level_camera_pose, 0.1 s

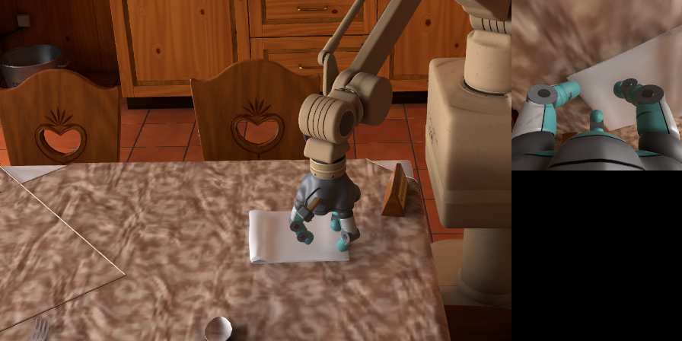R 86 799 1256, 0 100 0, -56 0 83, 53, tips 0 -37 119, 32 18 119, -32 18 119. Camera 1603, -2 47 88, 100 5 0
R521700564500600500444500583053t500500500i500500500m500500500

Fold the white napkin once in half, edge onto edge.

R521701564500600500449500586053t500499500
